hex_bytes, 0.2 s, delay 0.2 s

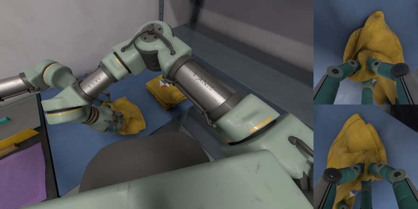R -170 466 227, 27 92 27, -74 38 -55, 4, tips 0 -9 146, 8 7 147, -9 7 146. L -249 468 336, 36 92 16, 74 -39 55, 6, tips 0 10 146, 4 -7 146, -14 -4 147. Base. Head -12 54. Camera 551, 0 82 58, 100 0 0

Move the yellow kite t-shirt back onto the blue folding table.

80787385A7BC801803C9B80080080080080080080080080080478985F84980F7F4CB4800800800800800800800800800800800800800800
